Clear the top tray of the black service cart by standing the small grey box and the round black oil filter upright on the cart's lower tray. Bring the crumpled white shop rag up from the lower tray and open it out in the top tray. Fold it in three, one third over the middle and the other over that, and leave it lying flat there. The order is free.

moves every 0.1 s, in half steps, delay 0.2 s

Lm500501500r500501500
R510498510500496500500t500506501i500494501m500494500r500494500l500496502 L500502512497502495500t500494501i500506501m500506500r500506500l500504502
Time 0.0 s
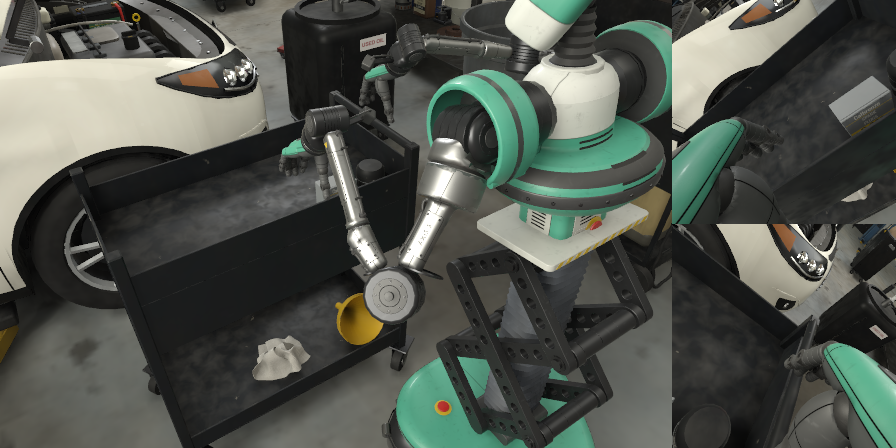C538 R516656565500600500448500585096t515488623i521606624m504606625r487607622l472604602e607627575 L477664498500600500554500416096t515512623i521394624m504394625r487393622l472396602e516667416

R527498528500490500500t500511501i500489501m500488500r500488500l500491504 L497506531493504488500t500489501i500511501m500512500r500512500l500509504
R545496548500484500500t500511501i500488501m500488500r500488500 L500510562489506485500t500489501i500512501m500512500r500512500
R560496563500480500500t500512500i500488500m500488500r500488500 L510514591486506487500t500498500i500503500m499500500r500506500
R568494572500478500500t500512500i500489500m500488500r500489500l501495503 L523522602486504492500t500488501i500505501m500502500r500505500l501504502
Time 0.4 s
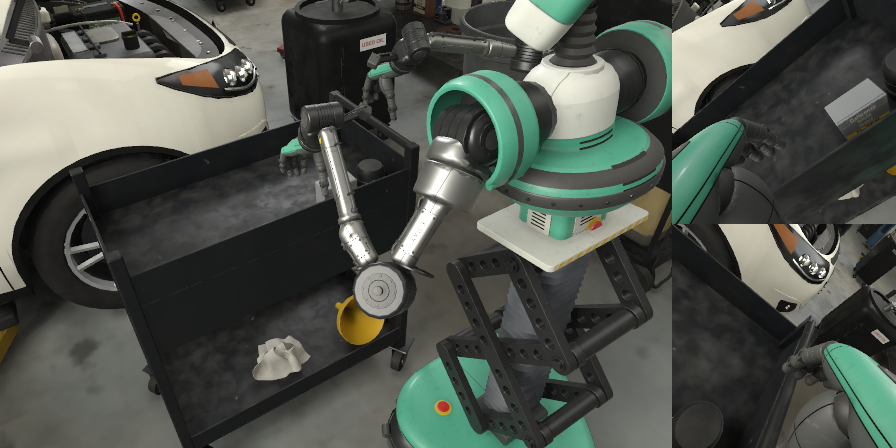C538 R520655569500600500444500583087t515496624i521597626m504598625r488598622l472598605e611628576 L477664502505600497552494415087t515504624i521403626m504402625r487402622l472402605e512666418

R570494573498476501500t500510501i500496500m500498500r500494500l501494503 L531530602489502497500t500497500i500502500m500503500r500502500
R570494573500476500500t500502500m500499500r500499500l501492503e598494519 L538536598494502501500t500496500i500504500m500505500r500503500e464496575
R570492571500476500500t500502500i500499500m500499500r500498500 L542536596t500501499m500505500
R569492571499476498500t501514499i500491500m500494500 L543538593500500500500t500490500i500503500
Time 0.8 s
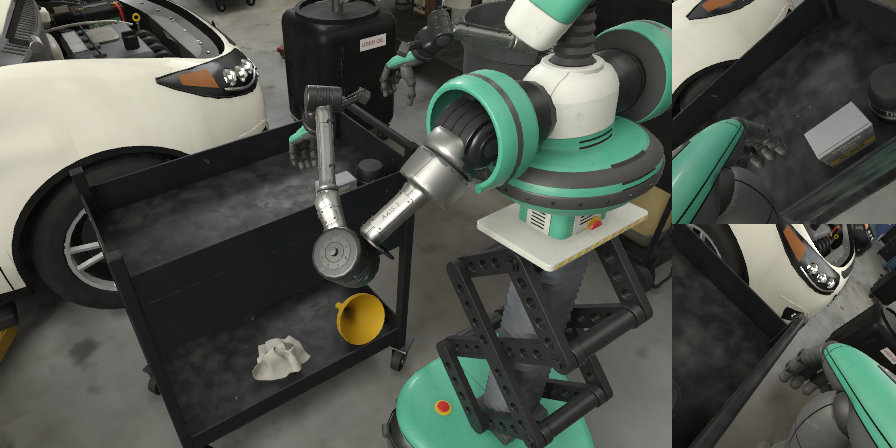C538 R533654583499600500431500573064t515509625i521587626m504588625r488587622l473592608e629629582 L481670521510599487550484415074t515496625i521408626m504406625r488408622l473407607e496658430

R568494572497476499500t500501500i500498500m500498500 L539538586500500500500t501477499i500510501m500506500
R561496564500480500500t500505500i500497500m500498500 L529540564t500501500i500500499m500501500l500501501
R549496551500484500500t499493500i500503500 L517546534501500502500m500499500
R530496529500490500500 L506538510i500494499l500501500
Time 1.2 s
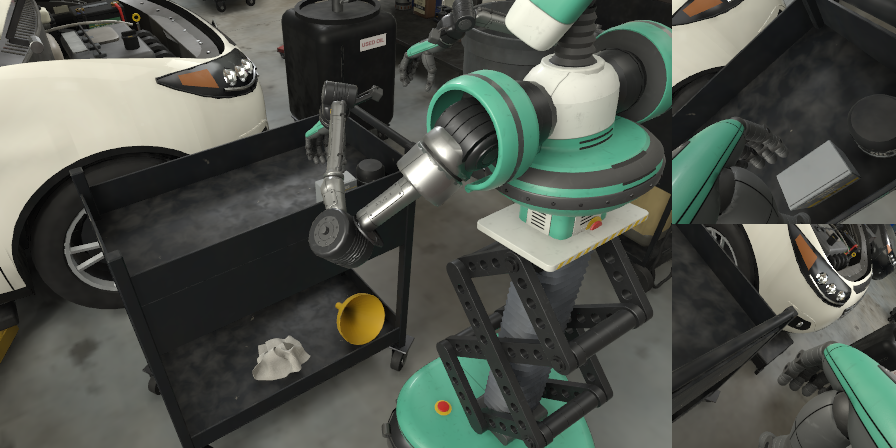C538 R547653597500600500420500560054t516515625i521583626m504585625r488585622l473587610e647628583 L488678538509598485550482415056t516484625i521414626m504412625r488409622l473407608e493661446

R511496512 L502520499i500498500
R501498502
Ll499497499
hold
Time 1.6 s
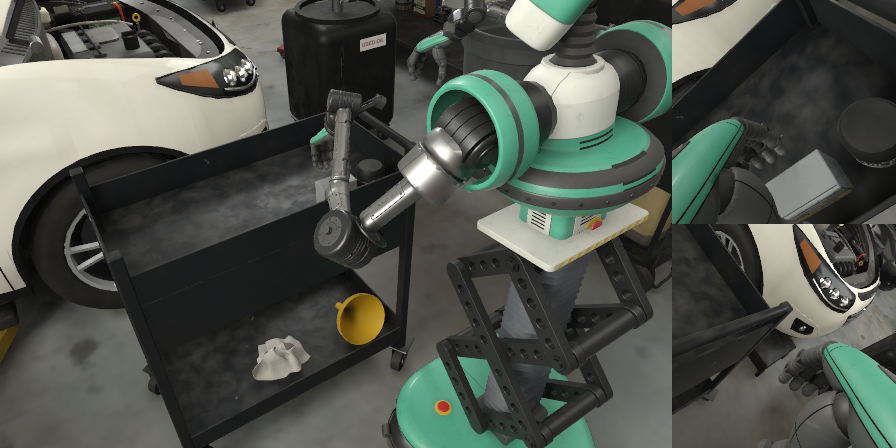C538 R552653603500600500417500555059t515510625i521584626m504585625r488585622l473587610e654628582 L490684541509598485550483415071t515496624i521410625m504410625r488409622l473411609e495664448

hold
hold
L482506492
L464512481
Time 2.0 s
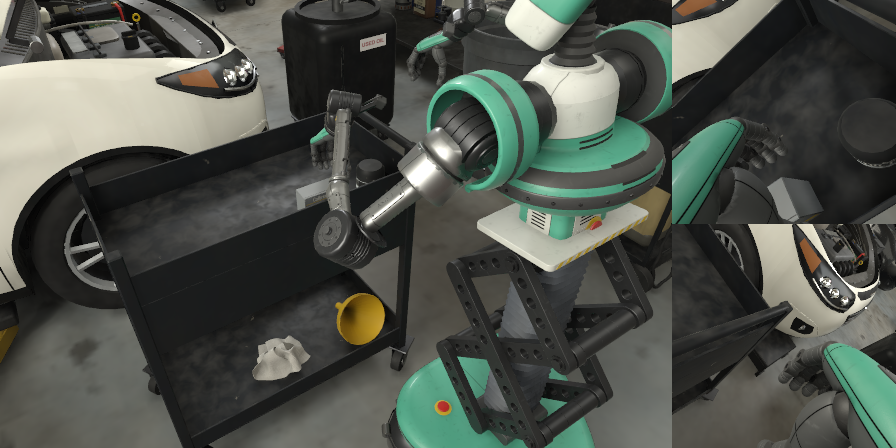C538 R552653603500600500417500555060t515509624i521584626m504585625r488585622l473587610e654628582 L490684541509599485550483415072t515496624i521410625m504410625r488409622l473410609e495664448

L452516476500498500500
L454516475
L464524481
L477534488
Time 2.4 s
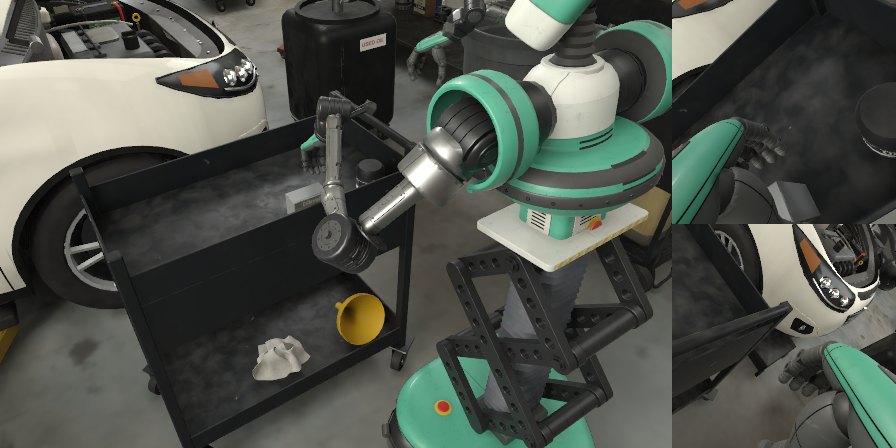C538 R552653603500600500417500555060t515509624i521584626m504585625r488585622l473587610e654627582 L483686537509599485550483415072t515496624i521410625m504410625r488409622l473410609e495663444

L490542494
L496544497
L500544500
L500540500
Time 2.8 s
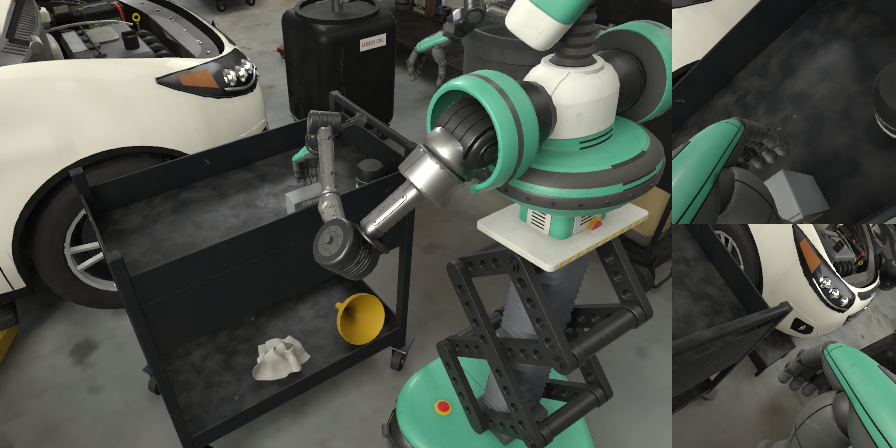C538 R552653603500600500417500555060t515509624i521584626m504585625r488585622l473587610e654628582 L478693535509598485550483415072t515496624i521410625m504410625r488409622l473410609e496662440

L502526499
hold
hold
hold
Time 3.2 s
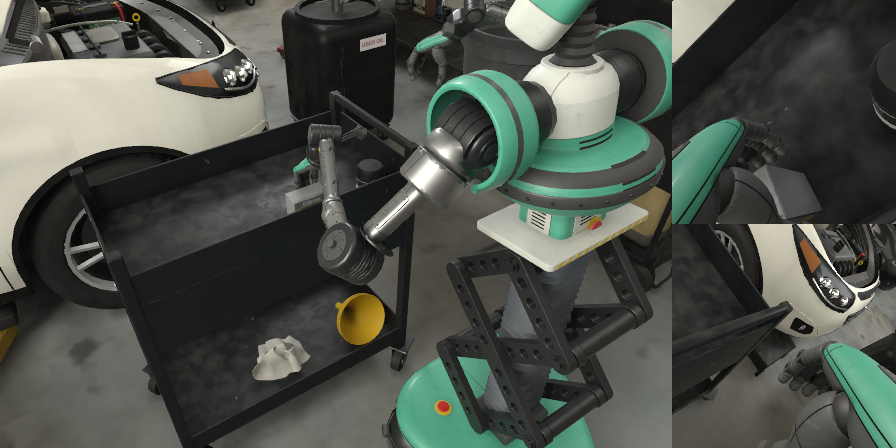C538 R552653603500600500417500555060t515509624i521584626m504585625r488585622l473587610e654628582 L478700535509598485550483415072t515496624i521410625m504410625r488409622l473410609e498664439

hold
Lt500497500i500503500m500503500r500503500l500502500
Lt500495500i500505500m500505500r500505500l500504500
Li500505500r500505500
Lt499500500i500505500m500505500r500505500l499500499
Lt500502500i500505500m500505500r500505500l499498499
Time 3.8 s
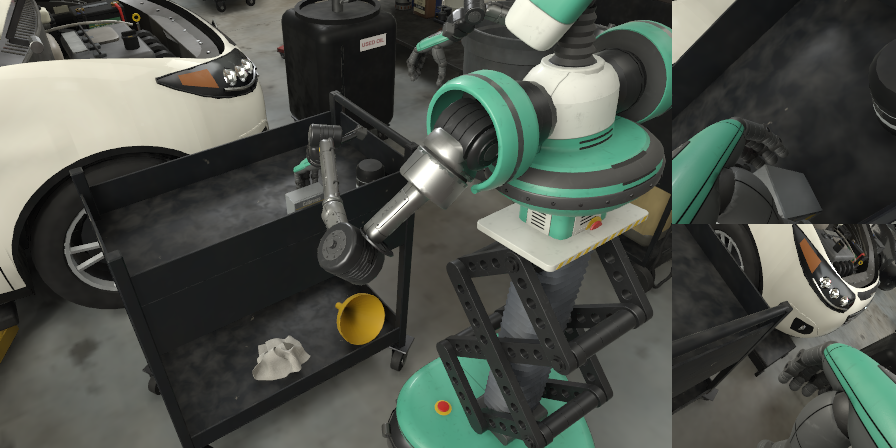C538 R552653603500600500417500555060t515509624i521584626m504585625r488585622l473587610e654627582 L479700535509599485550483415065t515494624i521413625m504413625r488412622l474415610e498664439

Li500505500m500505500r500505500l499497498
L500500500t500501500i500505500m500505500r500505500l499492498
Li500505500m500505500r500505500
Li500505500m500505500r500505500
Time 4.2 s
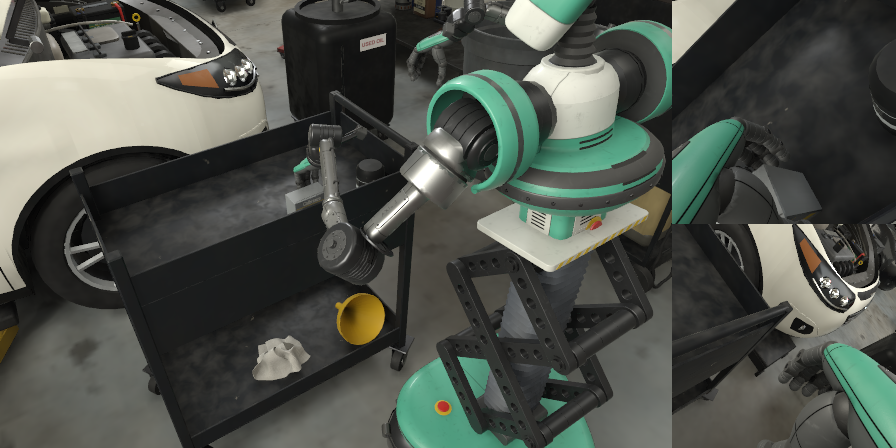C538 R552653603500600500417500555060t515509624i521584626m504585625r488585622l473587610e654627582 L479700535509599485550483415061t515494624i521419625m504418625r488417622l473418611e498664439

Li500505500m500505500r500505500
Li500505500m500505500r500505500
Li500505500m500505500r500505500
Li500505500m500505500r500505500
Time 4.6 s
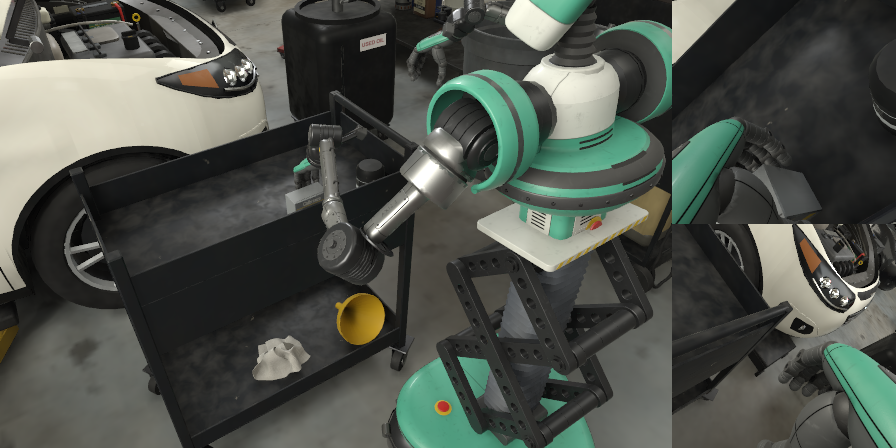C538 R552653603500600500417500555060t515509624i521584626m504585625r488585622l473587610e654627582 L479700535509599485550483415055t515494624i521425625m504425625r488424622l472410609e498664439

Li500505500m500501500r500505500
Li500505500r500505500
Li500502500r500505500
Lt500492500i500502499m500503499r500505500
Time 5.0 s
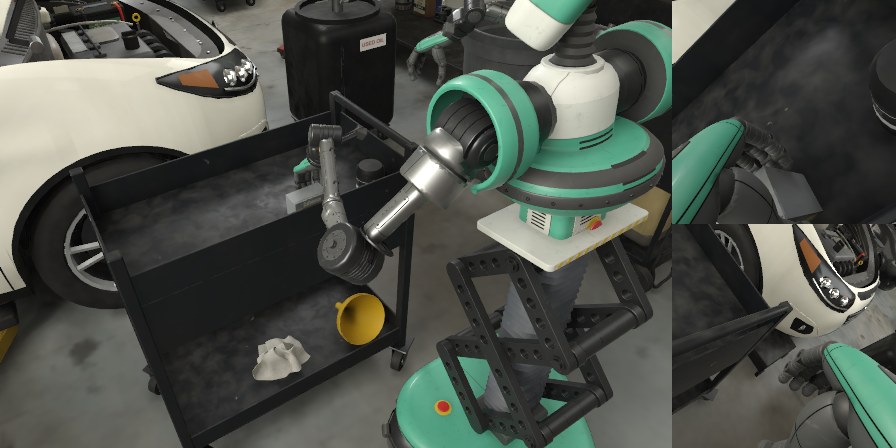C538 R552653603500600500417500555060t515509624i521584626m504585625r488585622l473587610e654627582 L479700535509599485550483415051t515495624i521430625m504428626r488429622l472410609e498664439

Lt500485500i500505499m500505499r500502499
Lt501480499i500507498m500506499r500503499l500501500
Lm500505499r500504499
Lt500483498i500507499m501511498
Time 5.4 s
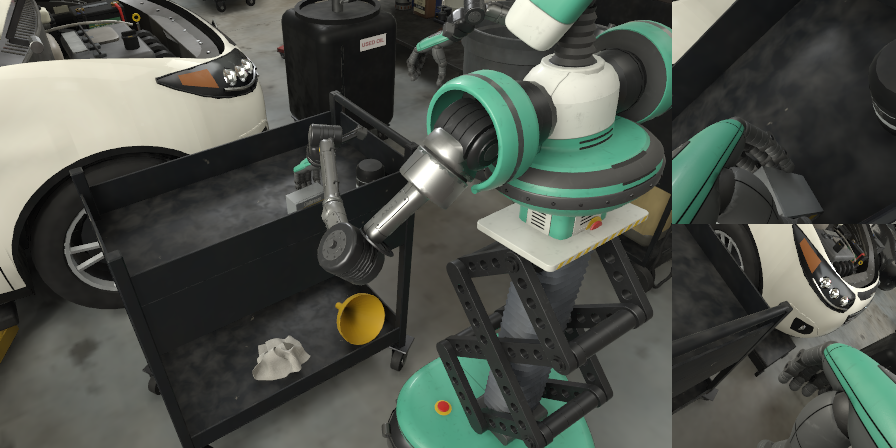C538 R552653603500600500417500555060t515509624i521584626m504585625r488585622l473587610e654627582 L479700535508599485550483415044t516490624i521435625m504429625r487431622l472410609e498664438

Lm501512497r501506498l500502500
Lt499484498i500503500
Lm500512497r501507498
Lt499492500i500499500m500506499r500503499
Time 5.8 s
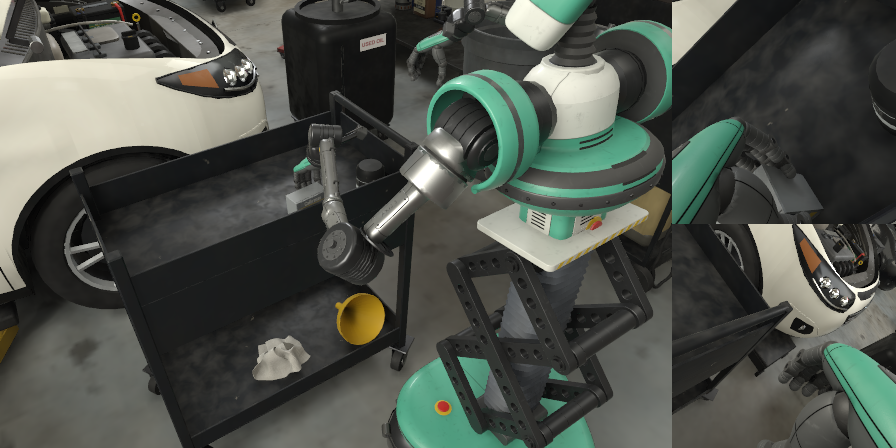C538 R552653603500600500417500555060t515509624i521584626m504585625r488585622l473587610e654627582 L479700535508599485550483415038t516488624i521441624m504429626r487431622l472412609e498664438

L500500500t500499500m500499500r500499500l500499500
Lt500501500i500499500
Lt500501500i500498500m500498500r500498500l500497500
Lt500502500i500497500m500498500r500498500l500496499
Lt500502500i500496500m500497500r500497500l500496499
Lt499507500i500485501m500488499r500488500l500494497
Lt499513499i500475501m500485499r500487500l500490496
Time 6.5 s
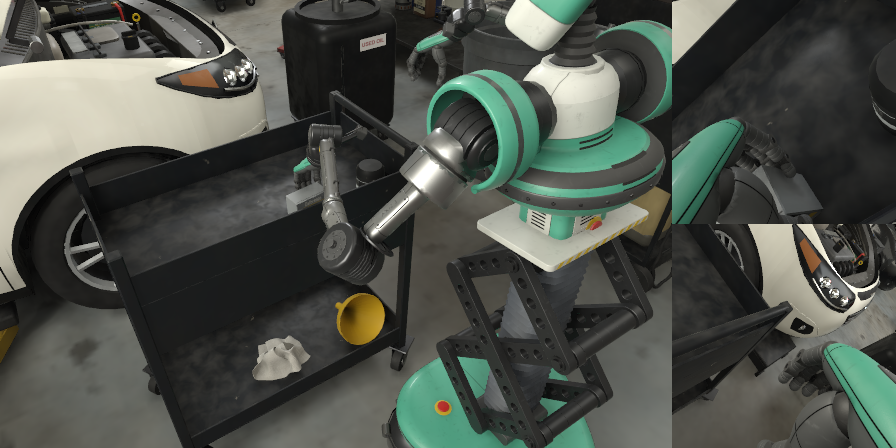C538 R552653603500600500417500555060t515509624i521584626m504585625r488585622l473587610e654628582 L479700535508599485550483415042t517490625i521440624m504427626r487430622l472410609e498664439

Li500476501m500487499r500486500l500493497
Lt499505500r500490500l500494497
Lt499498500i500494500l500498499
Ll500501500
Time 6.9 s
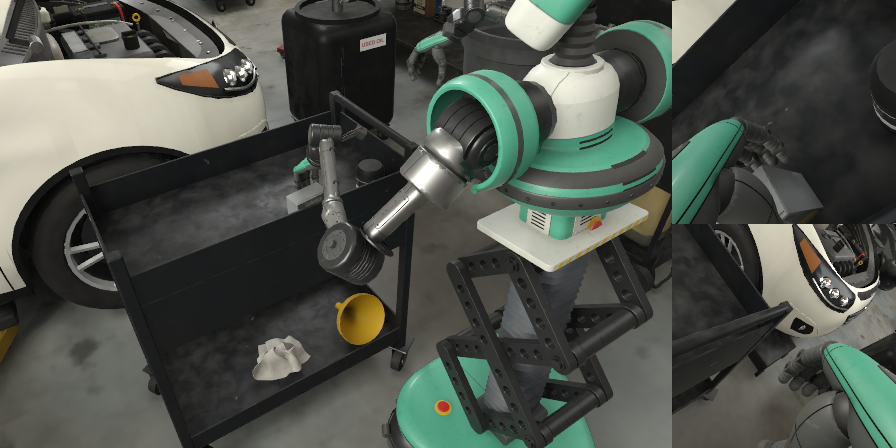C538 R552653603500600500417500555060t515509624i521584626m504585625r488585622l473587610e654627582 L478700535509599485550483415067t516499624i521421625m504414626r487418622l473404607e498664439

Lt500496500l500501501
Lt500496500l500502501
L500498500l499502501
Ll500503501
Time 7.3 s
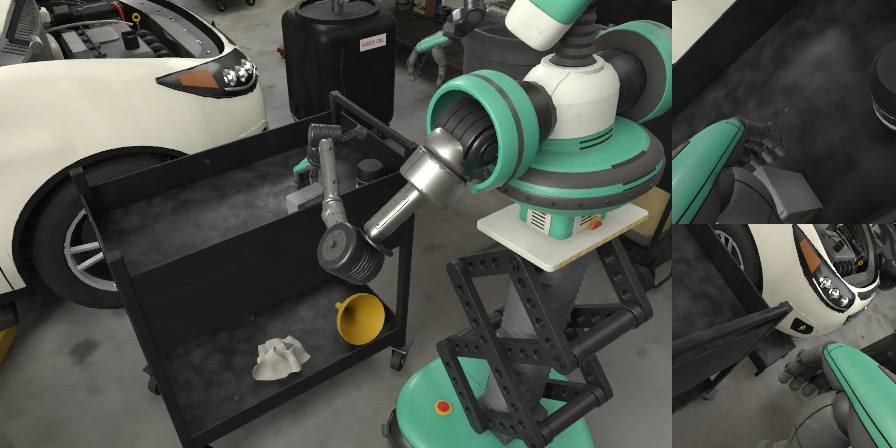C538 R552653603500600500417500555060t515509624i521584626m504585625r488585622l473587610e654627582 L478700535509599485550483415074t515499624i521411625m504410625r487410622l473404607e498664439

Ll500504501
Ll500502501
L500498500l500501501
hold
L494500494500498500500
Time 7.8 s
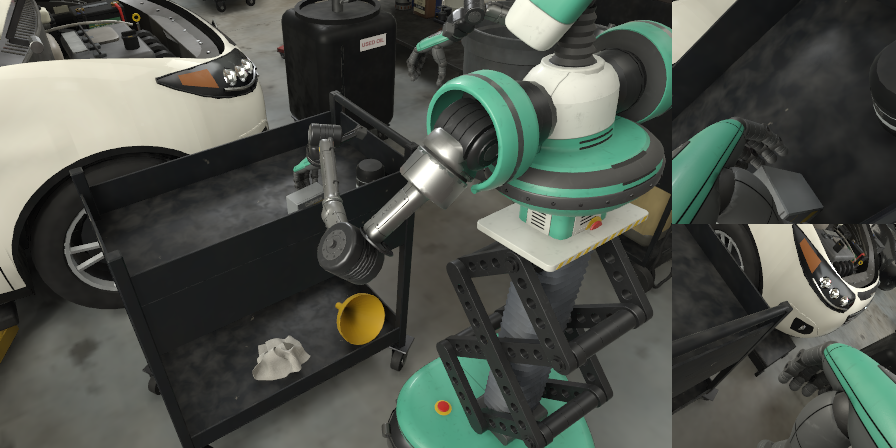C538 R552653603500600500417500555060t515509624i521584626m504585625r488585622l473587610e654627582 L478700535509599485550483415071t515497624i521411625m504410625r487410622l473408608e497664439

L484502488500496500500
L474504482500494500500
L470504480500494500500
L469502478500492500500
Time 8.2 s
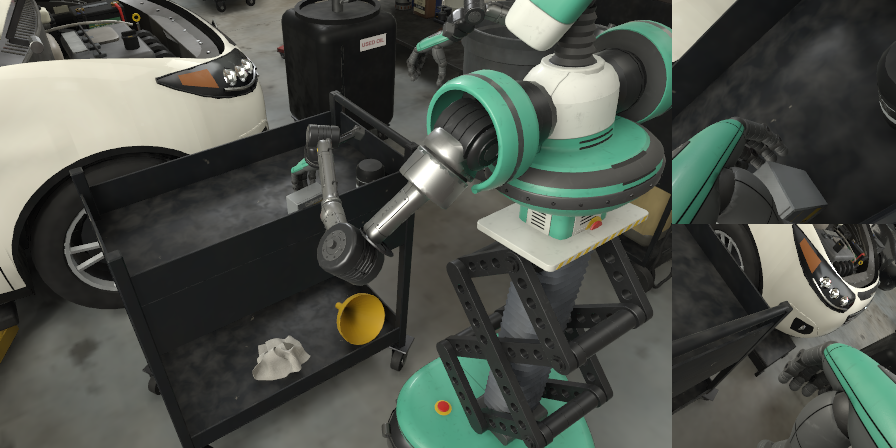C538 R552653603500600500417500555060t515509624i521584626m504585625r488585622l473587610e654627582 L477700534509599485551483416071t515497624i521411625m504410625r487410622l472408608e497664438

L470502480500492500500
L478502485
hold
hold
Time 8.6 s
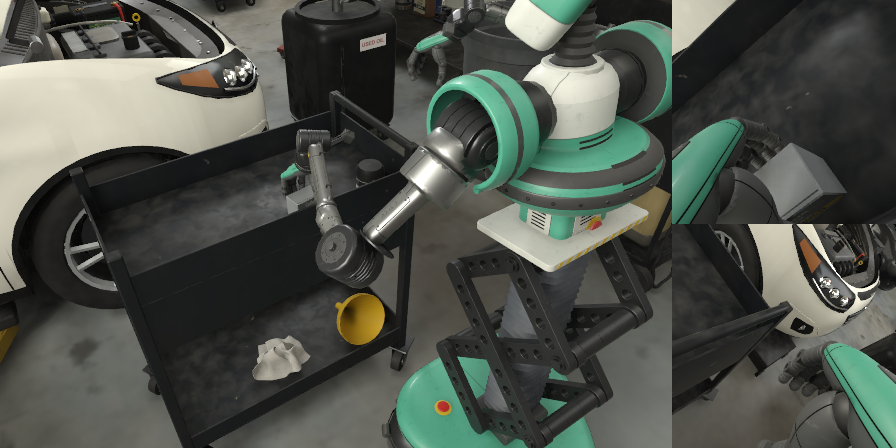C538 R552653603500600500417500555060t515509624i521584626m504585625r488585622l473587610e654627582 L471701530510599486556483419071t515497624i521411625m504410625r487410622l472408608e497662435

hold
Lt500499500i500504500m500503500r500502499l500505501
Li500506500m500505500r500504499l500507501
Lr500504500
Li500506500m500505500r500505500l500505500
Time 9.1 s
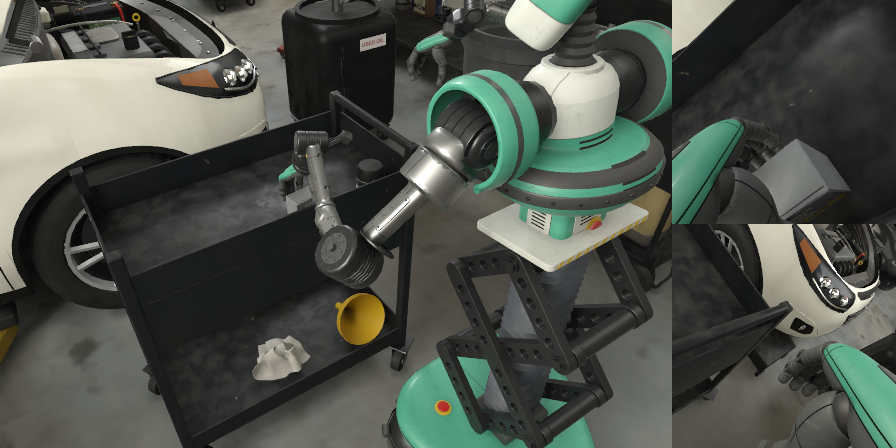C538 R552653603500600500417500555060t515509624i521584626m504585625r488585622l473587610e654628582 L470701529510599486556483419069t515496624i521413625m504411625r487411622l473411609e497662434

Li500505500m500505500r500505500l500504500
Li500505500m500505500r500505500l500504500
Li500505500m500505500r500505500l500504500
Li500505500m500505500r500505500l500504500
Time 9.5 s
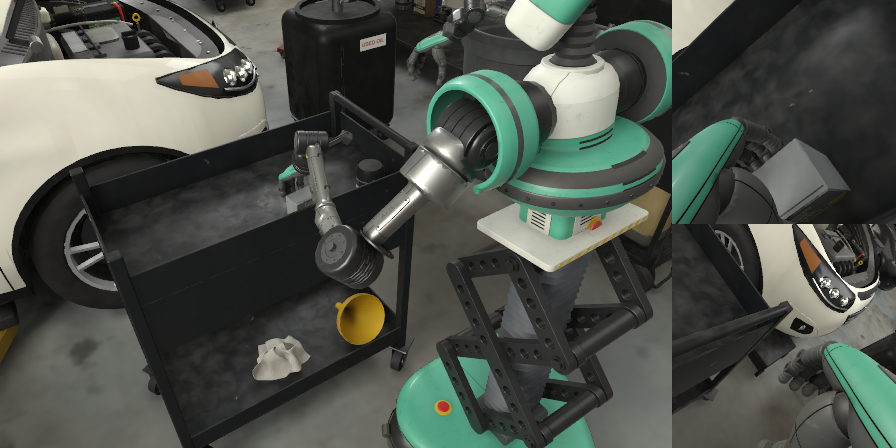C538 R552653603500600500417500555060t515509624i521584626m504585625r488585622l473587610e654627582 L470701529510599486556483419062t515496624i521420625m504418625r487417621l473418609e497662434

Li500505500m500505500r500505500l500504500
Li500505500m500505500r500505500l500504500
Li500505500m500505500r500505500l500504500
Li500504500m500505500r500505500l500504500
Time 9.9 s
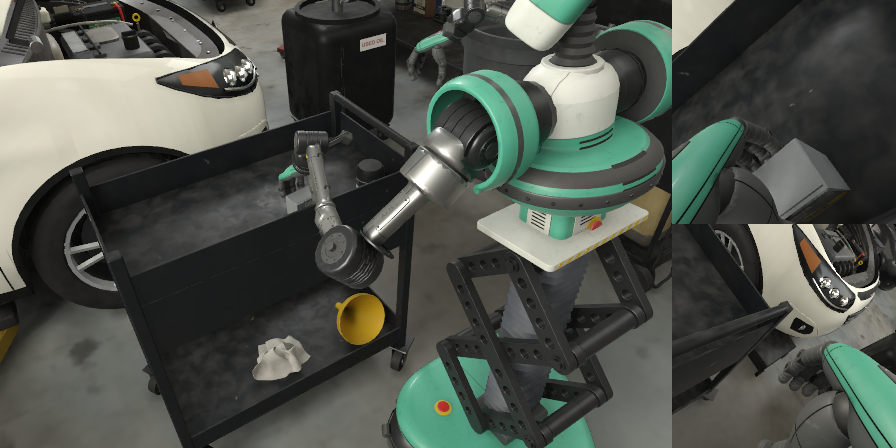C538 R552653603500600500417500555060t515509624i521584626m504585625r488585622l473587610e654627582 L470701529510599486556483419057t515496624i521425625m504423625r487422621l473423609e497662434

Li500499500m500505500r500505500l500504500
Li500499500m500505500r500505500l500505500
Lm500505500r500505500l500505500
Lt500493501i500502500m500501500r500504500
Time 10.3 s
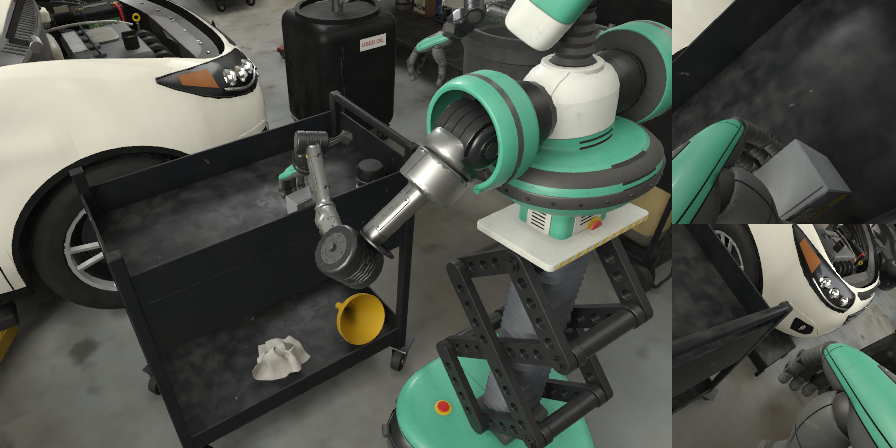C538 R552653603500600500417500555060t515509624i521584626m504585625r488585622l473587610e654627582 L470701529510599486556483419053t515497624i521428625m504429625r487428621l472427609e497662434

Lt500486500i500506499m500501499
Lt500479499i499509498m500503498
Lt500481499i499509498m501505498r500503499
Lt500482499i499512498m501509498r501504499l500502500
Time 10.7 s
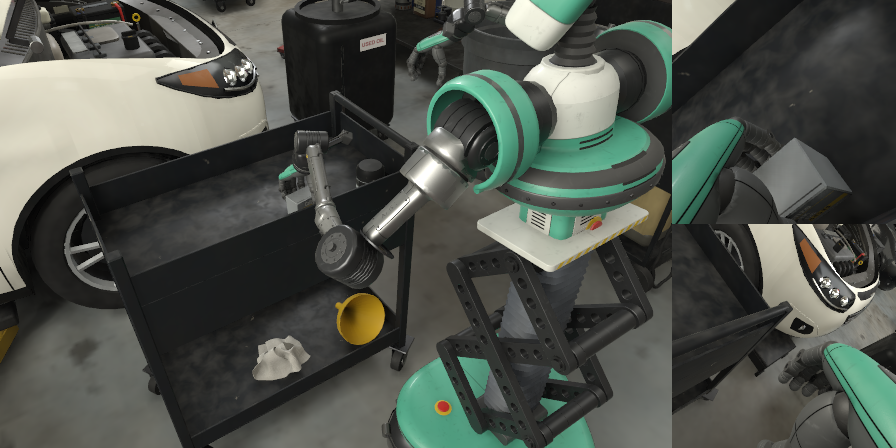C538 R552653603500600500417500555060t515509624i521584626m504585625r488585622l473587610e654627582 L470700529509599486556483419048t515492624i521429625m504430626r487432622l472432609e497662434

Lr501505499l500503500
hold
Lt500482498r500504499
hold
L499490498
L499468498
L500444500
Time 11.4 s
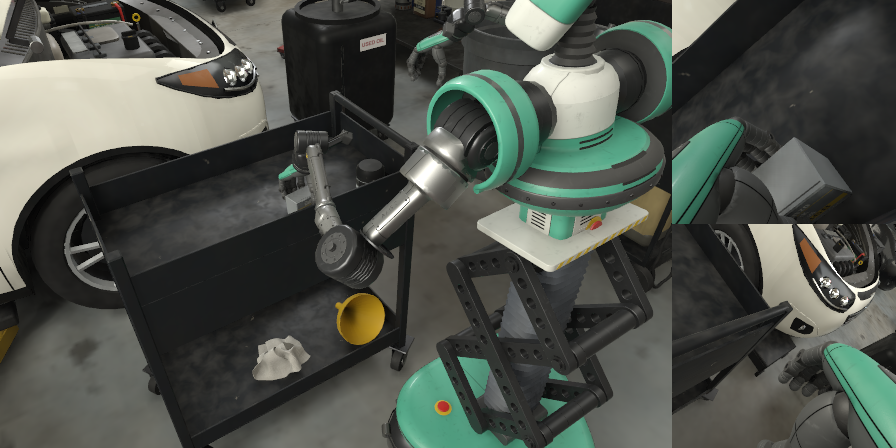C538 R552653603500600500417500555060t515509624i521584626m504585625r488585622l473587610e654628582 L470700529509599486556483419045t515490624i521430626m504431626r487433622l472435609e497662434

L500430500
L500416500
L500398500
L508394493497500499500
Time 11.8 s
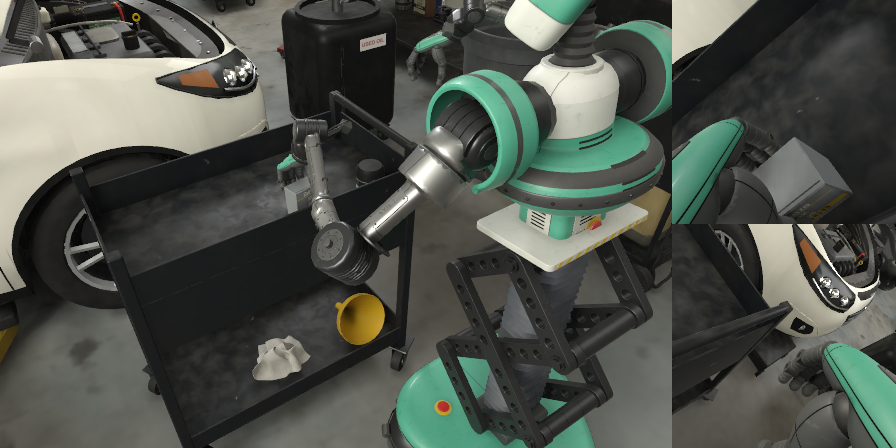C538 R552653603500600500417500555060t515509624i521584626m504585625r488585622l473587610e654627582 L470692529510599486556483419045t515490624i521430626m504431626r487433622l472435609e495660435

L522406478494500497500
L544438460490500494500
L565476441485500494500
L577514429481498495500e501476444
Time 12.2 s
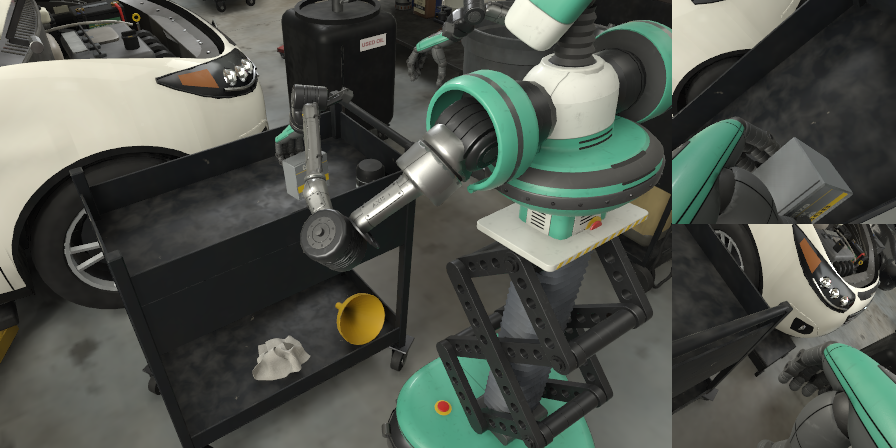C538 R552653603500600500417500555060t515509624i521584626m504585625r488585622l473587610e654627582 L472672528510598485556481419045t515490624i521430626m504431626r487433622l472435609e490655438

L579540428479496496500e503470436
L575558433477494497500e501462440
L568574441478490498500e506476453
L559586449481488499500
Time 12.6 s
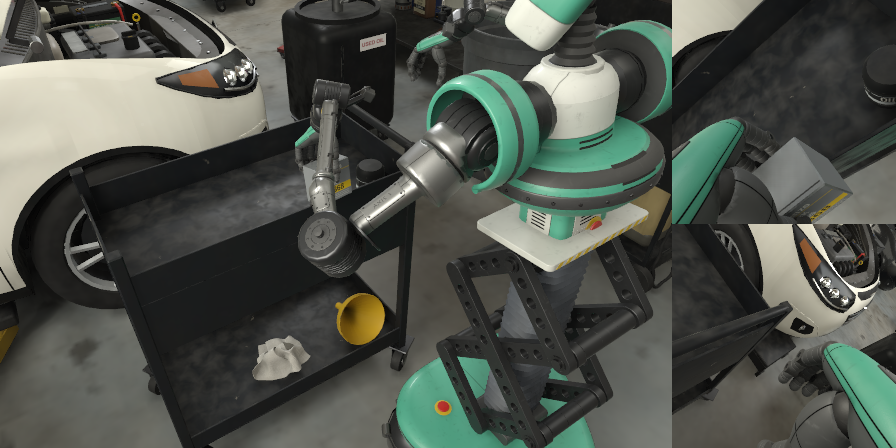C538 R552653603500600500417500555060t515509624i521584626m504585625r488585622l473587610e654627582 L484671516513596476556473422045t515490624i521430626m504431626r487433622l472435609e490650429

L552594457484486500500
L543600467489484504500
L535604476495484507500
L526608485503486510500
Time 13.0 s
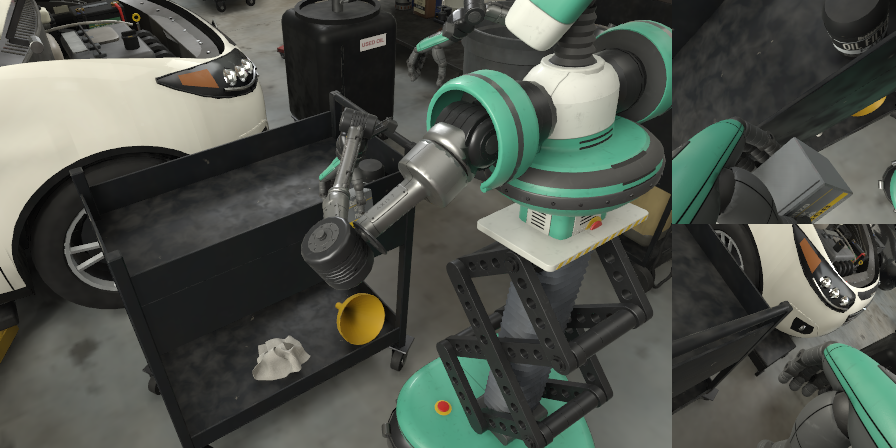C538 R552653603500600500417500555060t515509624i521584626m504585625r488585622l473587610e654628582 L497687505516592464561462430045t515490624i521430626m504431626r487433622l472435609e493648421

L519610489510488513500e545534477
L515612494513488516500
L510614497519490517500
L506614499522492515500
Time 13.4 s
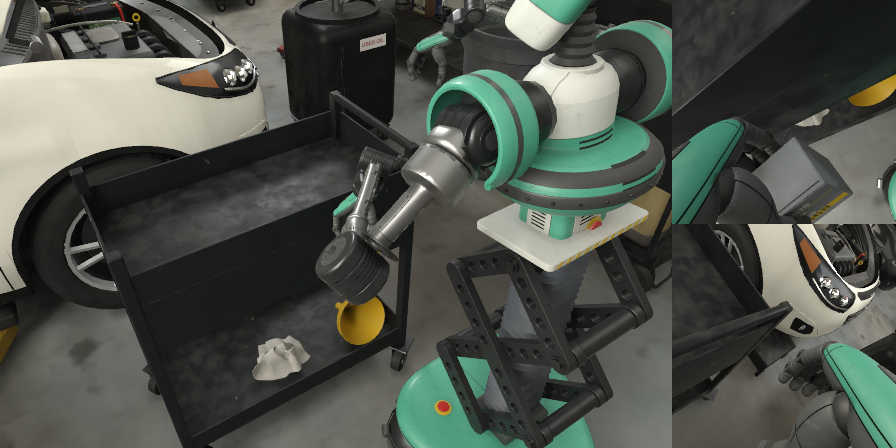C538 R552653603500600500417500555060t515509624i521584626m504585625r488585622l473587610e654627582 L503711500514593465571466438045t516490624i521430626m504431626r487433622l472435609e499654417

L503614498524494514500
L501612497526496510500
L498614497528498509500
L498604497526500506500e543522494
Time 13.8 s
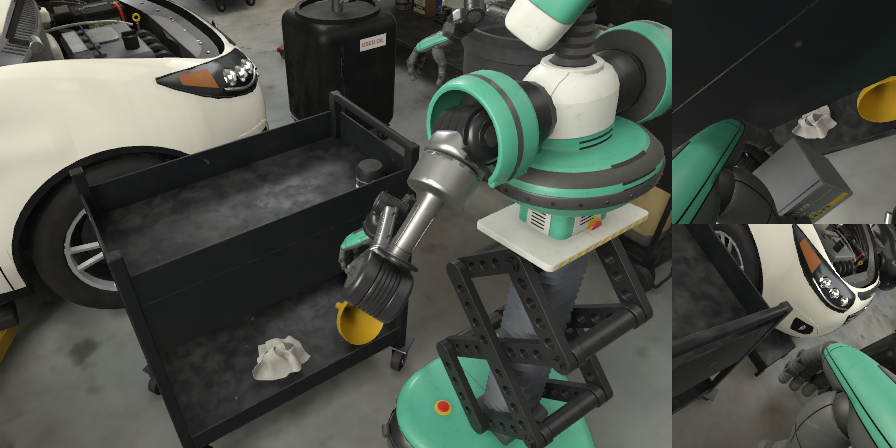C538 R552653603500600500417500555060t515509624i521584626m504585625r488585622l473587610e654628582 L505735500505598479577482439045t516490624i521430626m504431626r487433622l472435609e509660413

L498586497523502503500e534520499
L497556499515502503500e523514501
L499526498
L498504501503500501500
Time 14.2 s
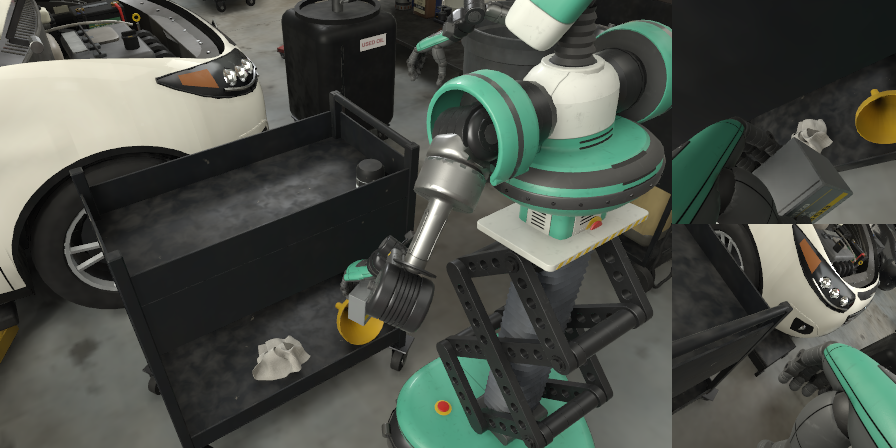C538 R552653603500600500417500555060t515509624i521584626m504585625r488585622l473587610e654627582 L504756500501600496577496437045t516490624i521430626m504431626r487433622l472435609e518665412

hold
hold
hold
Lt499482498i501511497m500508497
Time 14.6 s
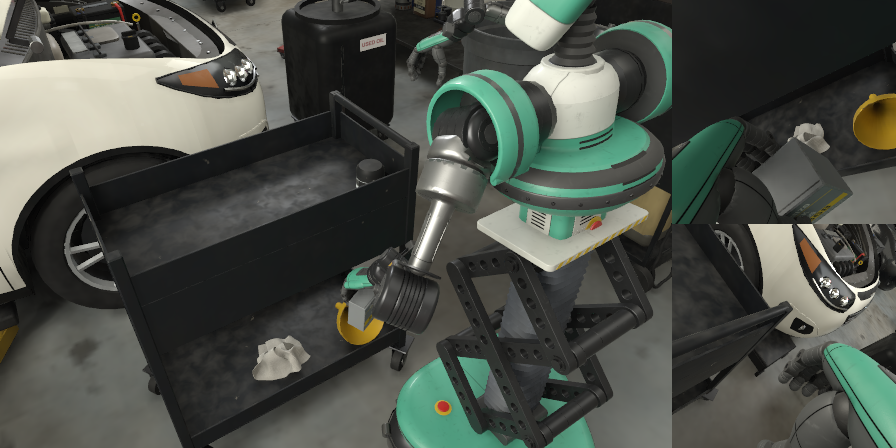C538 R552653603500600500417500555060t515509624i521584626m504585625r488585622l473587610e654627582 L504760500501600499577499436045t515490624i521430626m504431626r487433622l472435609e520666412

R500502500 L500500500
R500510500e498514501 L499506498e511512496
R500522500e497534502 L499518498e522524495
R500534500e493552504 L501530497e527536494
R501540502e494560506 L500536500e525544495
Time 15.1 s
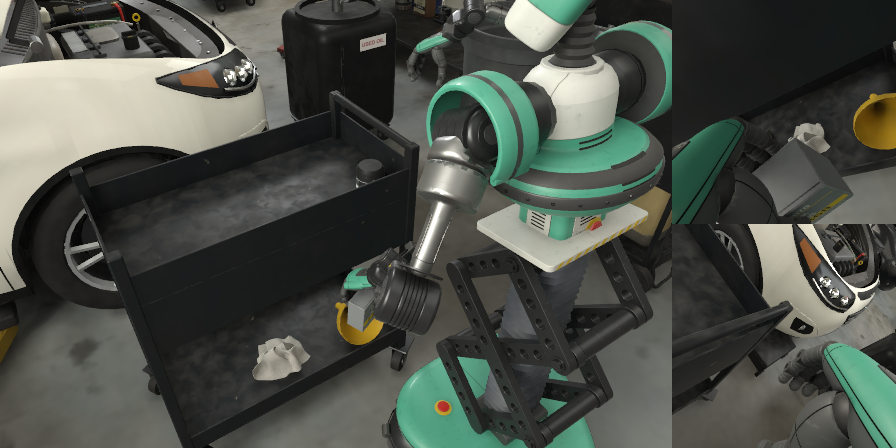C538 R552654603500600500417500555060t515509624i521584626m504585625r488585622l473587610e654628582 L504761500501600499577499436045t515491624i522431625m504432626r487433622l472435609e520667412

R500550500499498498500e493568508 L501546497e524550498
R500556500e493572508 L500554500e526554501
R500556500e495570507 L500554500e525554504
R500550500e495566507 L501548497498500501500e522550502
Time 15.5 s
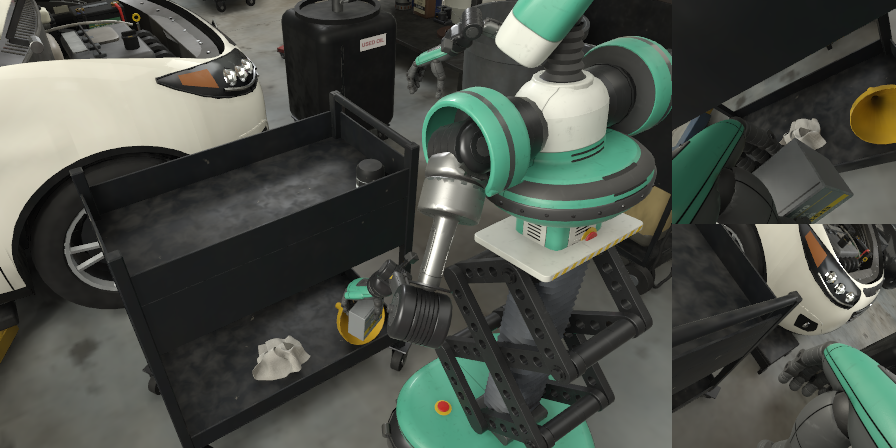C538 R552664603500600499416501555060t515509624i521584626m504585625r488585622l473587610e653640583 L504770499501600499577499436045t515491624i522431625m504432626r487433622l472435609e526675411

R500544500e494560510 L502542499e516546500
R500544500e492560511 L499542498e514544501
R500546500e494562510 L500546500e514546501
R500544500e493560511 L499542498e512544500
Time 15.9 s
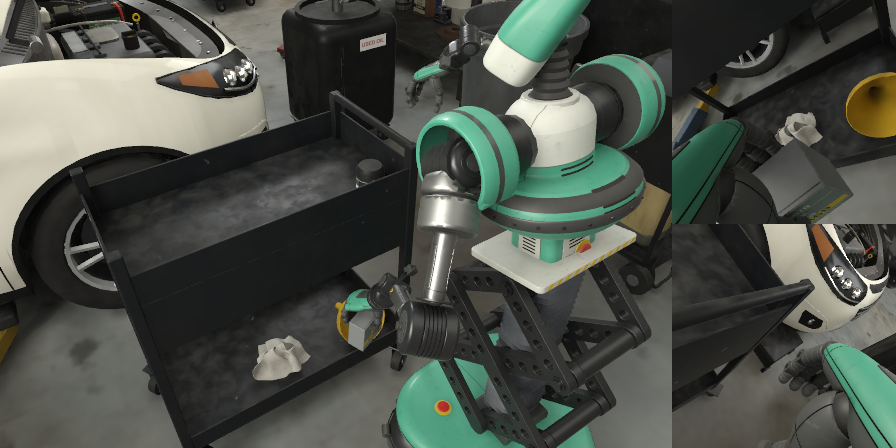C538 R552673603501600499416501555060t515509624i521584626m504585625r488585622l473587610e652654585 L505779499501600498577498436045t515491624i522431625m504432626r487433622l472435609e530686411

R500544500e494560513 L500542500e513544502
R500542500e492560514 L500540500e513542502
R500544500e491562512 L500544500e515544503
R500542500497500499500e492560514 L500542500e513542502
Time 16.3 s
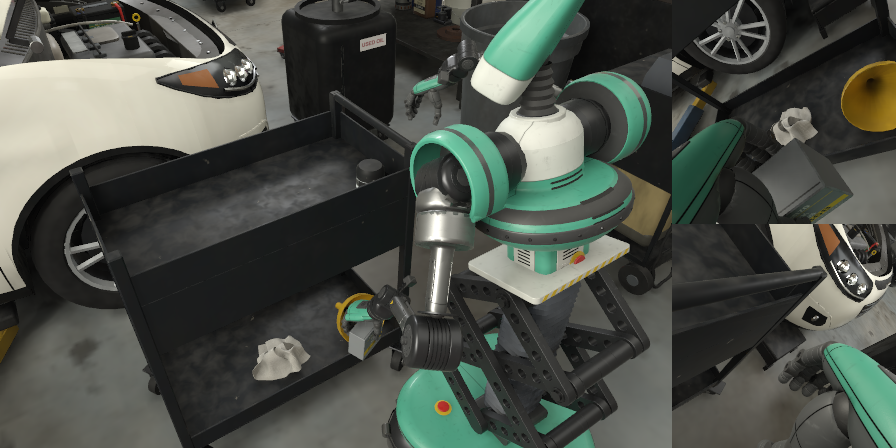C538 R552684603501600499416501555060t515509624i521584626m504585625r488585622l473587610e651666587 L505790499501600498577498436045t515491624i522431625m504432626r487433622l472435609e533695412

R500544500e492562514 L499544498e514544504
R500542500e490562515 L499540498e513542502
R500544500e490564515 L500540500e515542503
R500542500e488564516 L500542500e516542504
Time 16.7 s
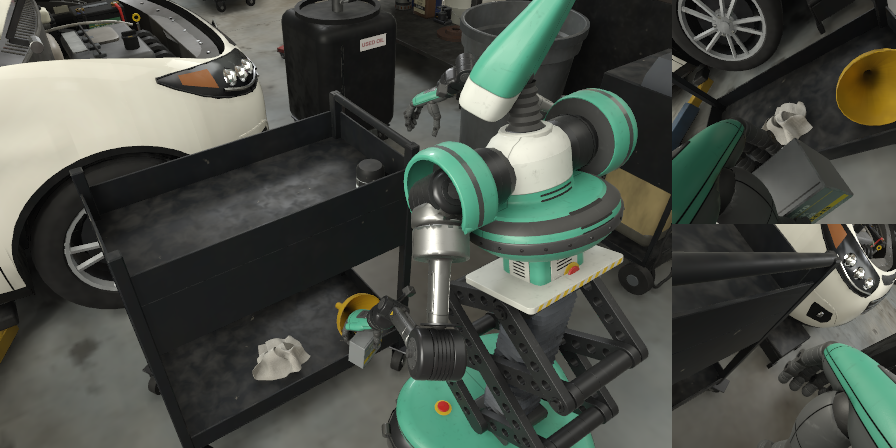C538 R552693603501600498416502555060t515509624i521584626m504585625r488585622l473587610e649679590 L505799499501600498577498436045t515491624i522431625m504432626r487433622l472435609e535704412

R500544500e489566516 L500544500e517544506
R502544499e487566517 L500542500e517542506
R502544499e489566516 L498542501t501481498i499510498e518544508
R502542499e487564517 L498542501500498500500e519542508
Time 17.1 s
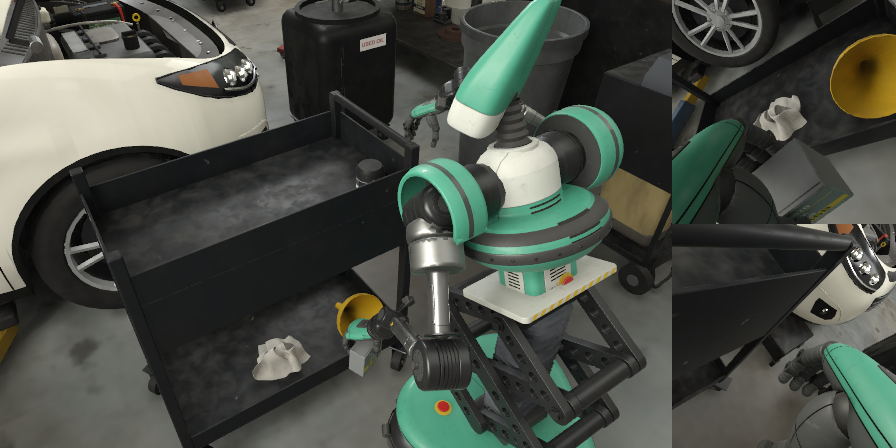C538 R552701603501600498416502555060t515509624i521584626m504585625r488585622l473587610e647692593 L505807499501600498577498436045t515491624i522431625m504432626r487433622l472435609e539712413

R500540500e484566516 L497542499e521542508
R499538498503500501500e483564518 L498538501e524538509
R499532498e481562519 L498534501e524536509
R501524497e476558522 L499526503501500502500e523532507
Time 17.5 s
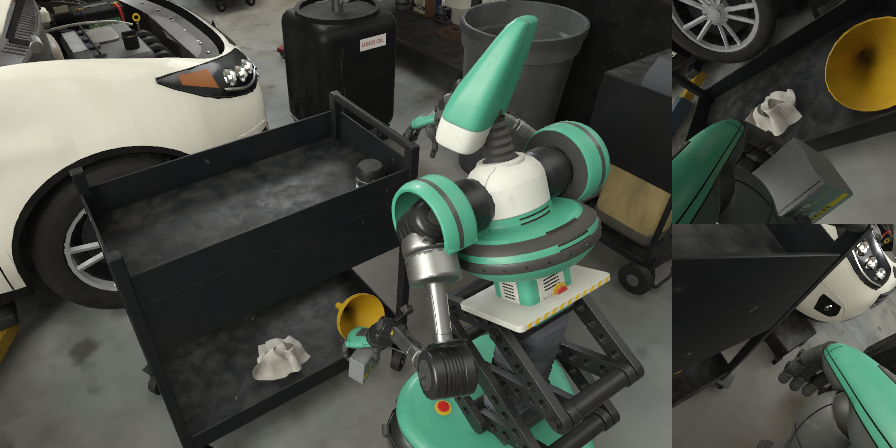C538 R552711603501600498416502555060t515509624i521584626m504585625r488585622l473587610e645705596 L505817499501600498577498437045t516491624i522430626m504432626r487433622l472435609e542721415

R502516499e478546518 L498518501e525524506
R502504499500500500500e485526510 L497506502501500502500e524514508
Le518504505
L500498500
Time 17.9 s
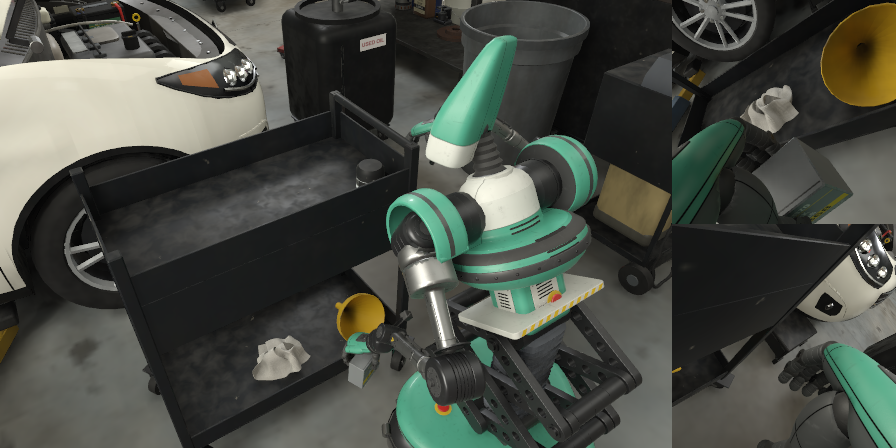C538 R552715603500600499416501555060t515509624i521584626m504585625r488585622l473587610e640717600 L504822499501600498577498437045t516491624i522430626m504432626r487433622l472435609e547727416

hold
R500504500500500500500
hold
L498500504
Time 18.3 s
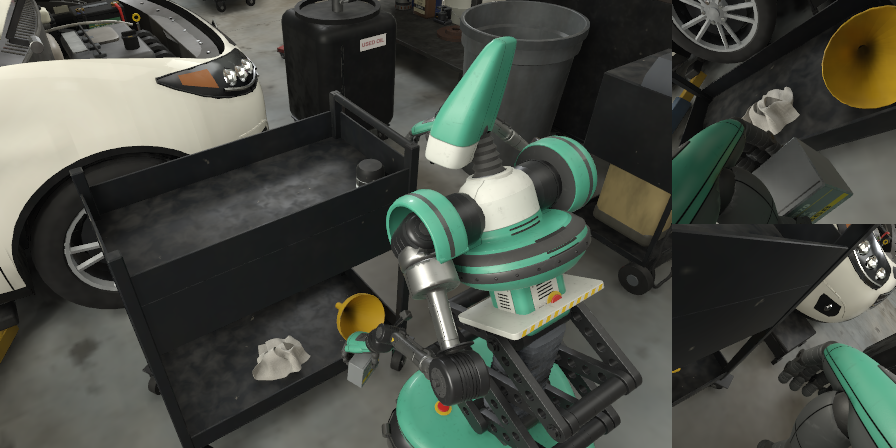C538 R552715603500600500416500555060t515509624i521584626m504585625r488585622l473587610e639718601 L504821500500600499577499437045t516491624i522430626m504432626r487433622l472435609e549728417

L482502521499502503500
L462502541499504506500
L441504561497506507500
L431506570497508507500
